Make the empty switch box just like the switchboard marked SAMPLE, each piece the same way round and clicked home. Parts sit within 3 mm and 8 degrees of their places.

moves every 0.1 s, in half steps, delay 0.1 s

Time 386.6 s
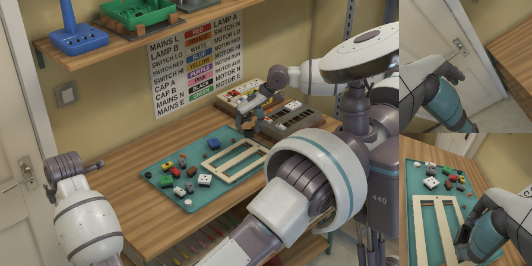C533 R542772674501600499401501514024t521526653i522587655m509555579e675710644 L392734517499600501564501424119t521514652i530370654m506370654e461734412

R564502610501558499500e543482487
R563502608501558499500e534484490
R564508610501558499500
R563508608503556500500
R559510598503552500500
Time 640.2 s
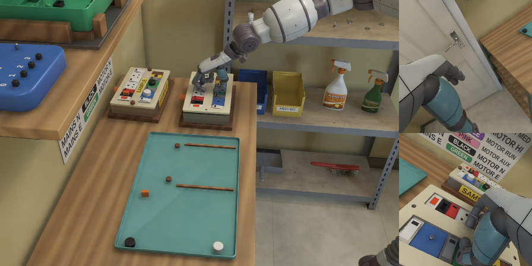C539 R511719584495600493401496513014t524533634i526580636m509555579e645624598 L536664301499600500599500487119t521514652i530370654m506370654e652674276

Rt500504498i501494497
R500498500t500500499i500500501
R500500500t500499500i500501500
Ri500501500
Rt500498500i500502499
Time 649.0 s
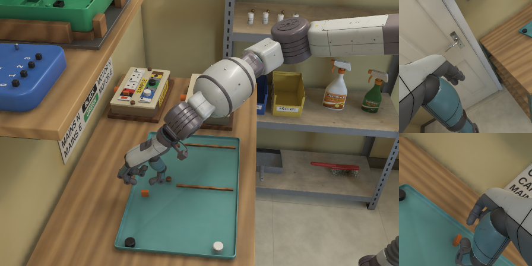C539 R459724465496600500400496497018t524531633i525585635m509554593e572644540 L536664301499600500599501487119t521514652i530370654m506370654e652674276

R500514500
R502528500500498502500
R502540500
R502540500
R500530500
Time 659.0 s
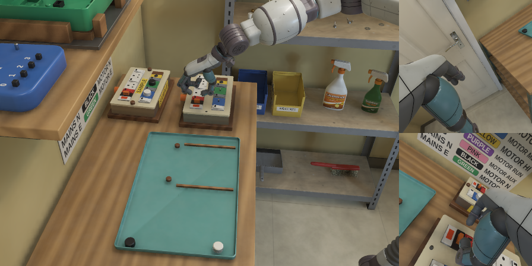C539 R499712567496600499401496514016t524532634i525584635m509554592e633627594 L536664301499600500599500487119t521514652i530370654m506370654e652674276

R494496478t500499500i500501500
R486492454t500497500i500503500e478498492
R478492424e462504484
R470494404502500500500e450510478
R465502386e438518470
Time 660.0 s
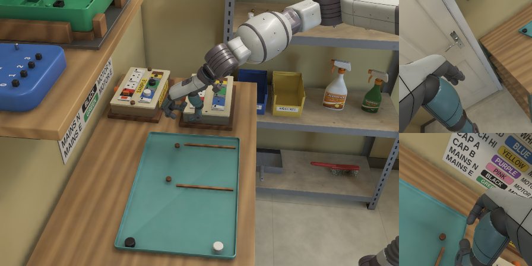C539 R483710519496600500401496513020t524530634i525587636m509554592e608633580 L536664301500600499599500487119t521514652i530370654m506370654e652674276

R461502370e420522436
R459500370502498502500e422520430
R459500370e422518424
R461504370e424518420
R461504370e426518414
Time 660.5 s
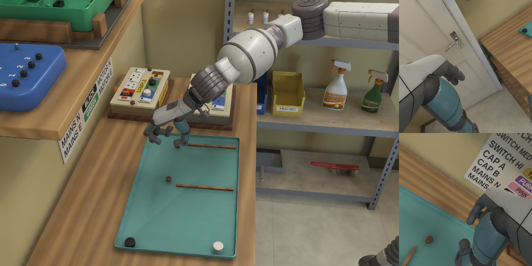C539 R474711489496600500401496512020t524530634i525587636m509554592e587638562 L536664301500600499599500487119t521514652i530370654m506370654e652674276

R459504370e428516408
R459504370e432516404
R461506372e436516398
R461508372e441514394
R461508372502498502500e445512388
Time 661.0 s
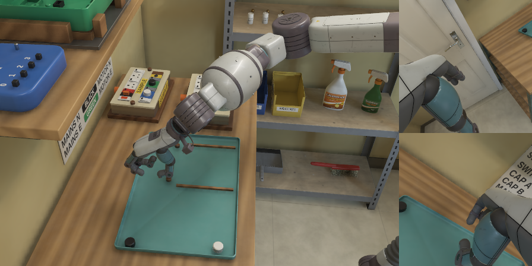C539 R463712456496600500401496512020t524530634i525587636m509554592e570642537 L536664301500600499599500487119t521514652i530370654m506370654e652674276

R463514370e451514382
R463520372e457514380
R465524386e467514386
R472534406e478518400
R482542436e490522428
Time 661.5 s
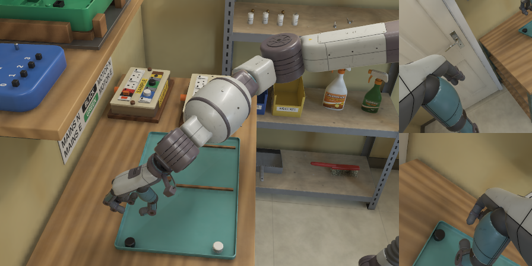C539 R454717426497600501401496511020t524530634i525587636m509554592e560645508 L536664300500600499599500487119t521514652i530370654m506370654e652674276

R488548464e498524452
R494542488e504520476
R498532498
R500518502
hold
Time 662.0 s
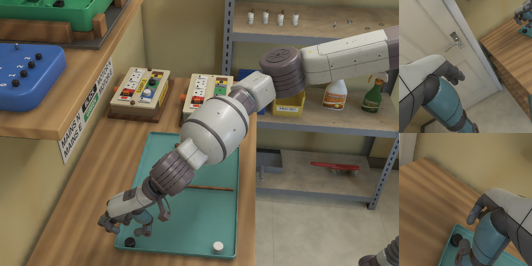C539 R453726421496600501401496511020t524530634i525587636m509554592e560649500 L536664301499600499599500487119t521514652i530370654m506370654e652674276

hold
hold
R502512500
R504526498498498500500
R504536498
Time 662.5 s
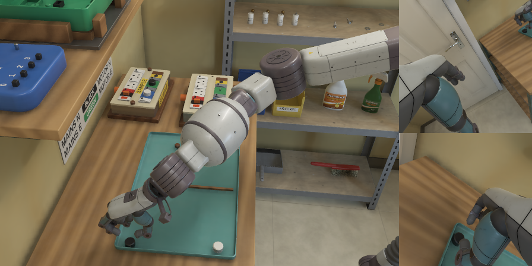C539 R453729421496600501401496511020t524530634i525587636m509554592e560651500 L536664301499600500599500487119t521514652i530370654m506370654e652674276

R502534500
R502526500
R500518500
R500508500
hold
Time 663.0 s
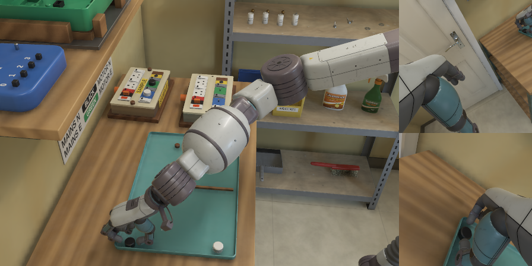C539 R453734421496600500401496511020t524530634i525587636m509554592e561654499 L536664301499600500599500487119t521514652i530370654m506370654e652674276

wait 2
Rt500504500i500496500
Rt500506500i500495500
Ri501495500
Ri501495500
Ri501495500
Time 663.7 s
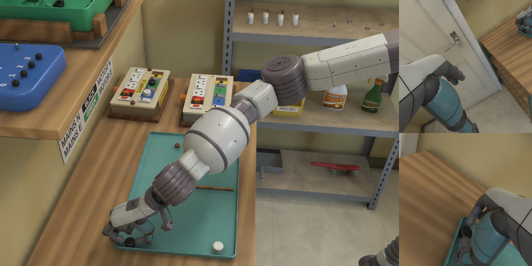C539 R453735421496600500401496511012t524535634i526582636m509554592e561654499 L536664301499600500599500487119t521514652i530370654m506370654e652674276

Rt500501499i500495500
Rt500502500i500499500
Rt500501499i500498499
Rt500501498i500497498m500500497
Rt500503498i500495498
Ri501496499m500500496
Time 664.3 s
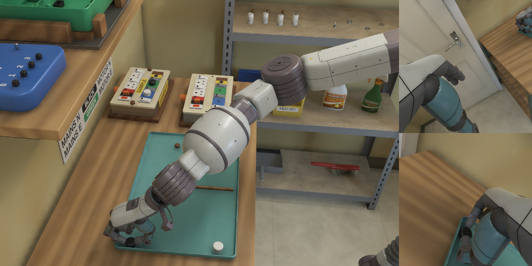C539 R453735421496600500401496511010t524535633i526577635m509554590e561654499 L536664301500600500599500487119t521514652i530370654m506370654e652674276

Ri501495499m500500496
Rm500500496
Rm500500496
Rm500500496
Rm500500496
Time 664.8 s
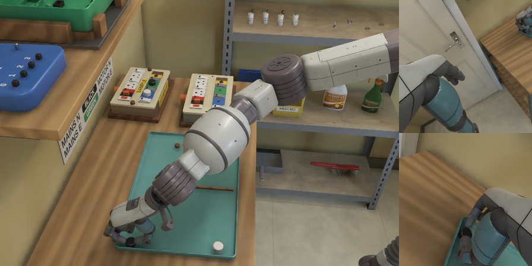C539 R453734421496600500401496511010t524535633i527577636m509554584e561654499 L536664301499600500599500487119t521514652i530370654m506370654e652674276

hold
R500490500m500501498
R500466500e494480512
R502438508e492466528
R506414520m500500499e494456546
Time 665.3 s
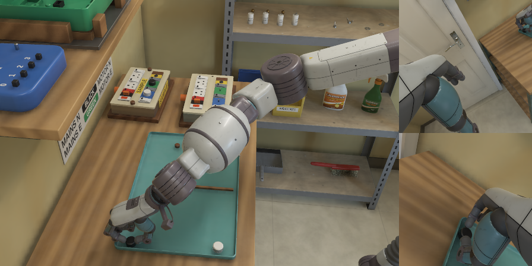C539 R453730421495600500401495511010t524535633i527577636m509555581e560651501 L536664301500600500599500487119t521514652i530370654m506370654e652674276

R520416548t501505498i501495497e502460572
R530422578t501506498i501494497m500501499e512462600
R540442604i501493497m500501499e527470618
R545460618t501507497i501492496e537478624
R549474622t501508497e547482622
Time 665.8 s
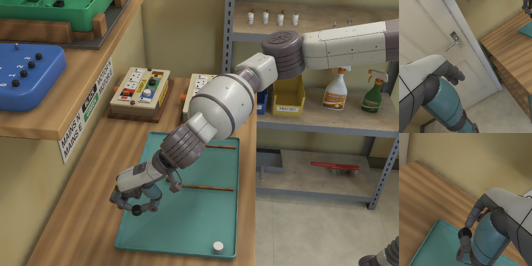C539 R461710441494600500401494511011t524535634i526577636m509556579e565642526 L536664301499600500599501487119t521514652i530370654m506370654e652674276

R551482622e553484616
R549482622e559484610
R549488624500502498500e565484606
R551494626e568484602
R549494626e574482598
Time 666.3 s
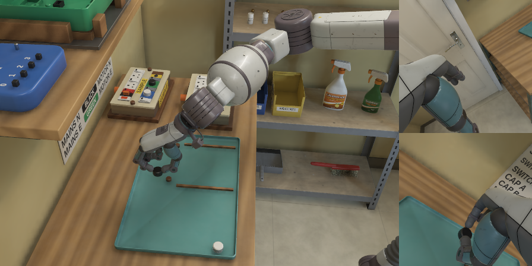C539 R474707472494600500401494511011t524535634i526577636m509556579e580638554 L536664301499600500599501487119t521514652i530370654m506370654e653674276

R549494624e578482592
R549496624e580482586
R551498624e584480582
R551498624e586480576
R549496624t500505498i501495497m500500499e588478570
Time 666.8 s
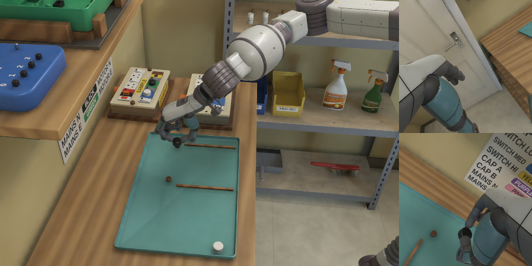C539 R486706500495600500401495511011t524535634i526577636m509556579e602634576 L536664301499600500599501487119t521514652i530370654m506370654e652674276

R549498622t500504499i501495498e588478564
R549500622i501496498e588476558
R549500622m500500501e590476552
R549500624502502500500e590474546
R549502624e588476540
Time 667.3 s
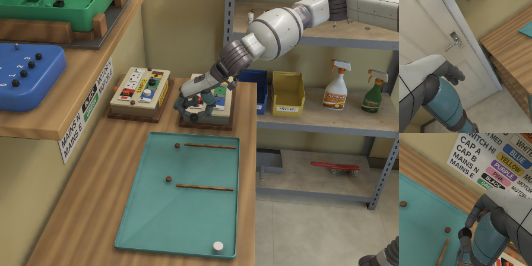C539 R500705535495600501401495512011t524535634i527577635m509556579e625628591 L536664301499600500599501487119t521514652i530370654m506370654e652674276

R549504622e586476536
R549504622e584476532
R549504622t501505498i501495498e580476528
R549506624e576478522
R547508616t501506497i501494497
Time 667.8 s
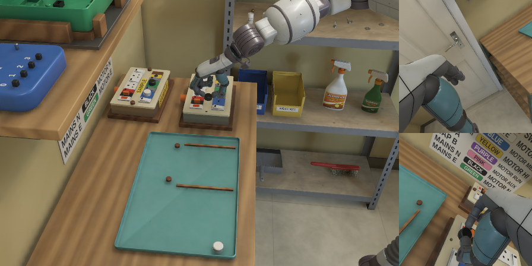C539 R513706566495600502401495512011t524535634i527577635m509556579e646622598 L536665301500600500599500487119t521514652i530370654m506370654e652674276

R540508604t501507497i501493497
R534518586t501508497i501492496m500500499
R526520568
R516520544
R508524522i501493497
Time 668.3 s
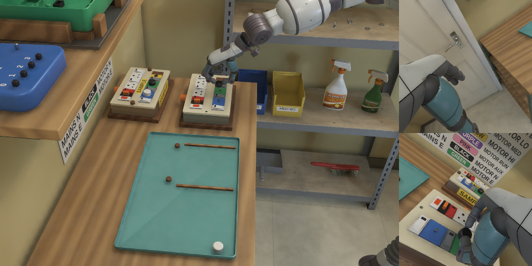C539 R520709585495600501401495512011t524535634i526577635m509556578e656620600 L536664301499600500599501487119t521514652i530370654m506370654e652674276

R502522506t500506497i501494497
Rt500504498i501496498
Rm500500501
hold
hold
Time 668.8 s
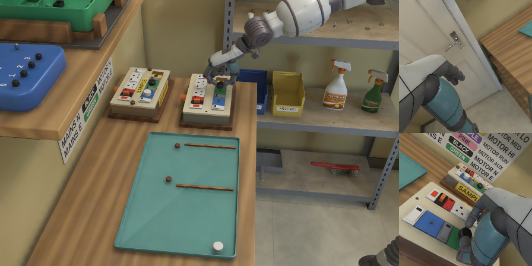C539 R521713587495600501401495512011t524535634i527577635m509556579e656620600 L536664301499600500599500487119t521514652i530370654m506370654e652674276

R502500500
R502500498504500500500
R502502498
R500506498
R500510498
R500512500
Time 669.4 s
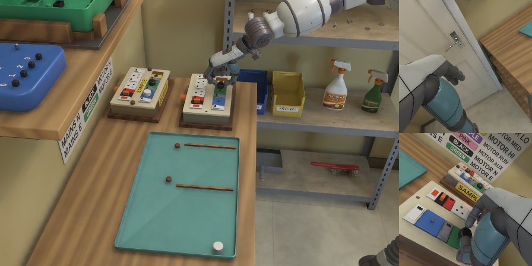C539 R521713587495600503401495512011t524535634i527577635m509556579e656621600 L536664301499600500599500487119t521514652i530370654m506370654e652674276

R502512500
R502510500
R500510500
R500510500
R500508500
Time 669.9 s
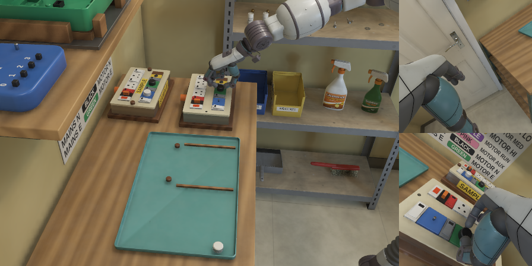C539 R521716587495600503401495512011t524535633i527577635m509556579e655621600 L536664301499600500599500487119t521514652i530370654m506370654e652674276

hold
hold
R500508500t501503499
R500514500
R500520500t501504499i501495498
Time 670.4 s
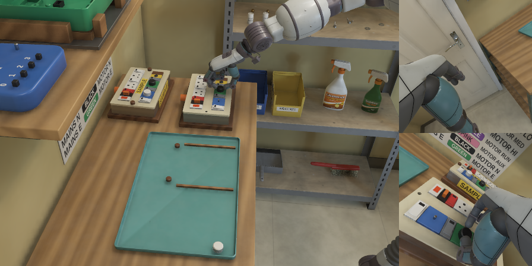C539 R521717587495600503401494512011t524536633i527578635m509556579e655622599 L536664300499600500599501487119t521514652i530370654m506370654e652674276

R500526500500500498500t501505499i501494498
Ri501493498
Rt501507498i501492498
R502510498i501491498m500500499
R502500500t501508497
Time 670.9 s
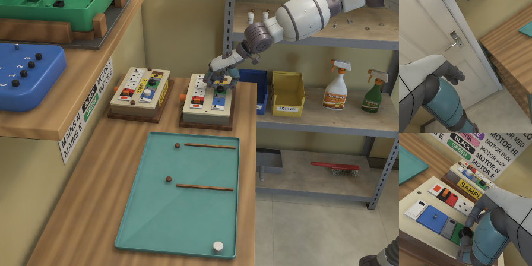C539 R521718587495600503401495512011t524536633i527578634m509556579e655622599 L536665300500600500599500487119t521514652i530370654m506370654e653674276

R500498500
hold
hold
Rt501507497i501493497
Rt501504498i501495498
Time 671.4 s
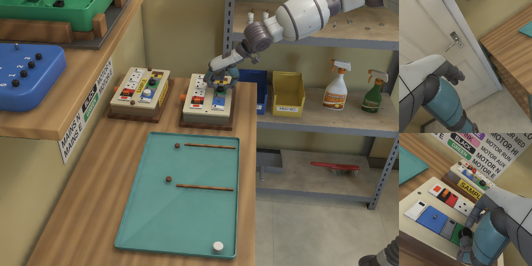C539 R521717587495600503401495512011t524535633i526577635m509556578e655622599 L536664301499600500599501487119t521514652i530370654m506370654e652674276

Rt500501499i500498499
R502498500t500499500i500501500
R502496500
R500496500t500498500i500501500
R500494500t500498500i500501500
R500492500t500497500i499505500m500499503
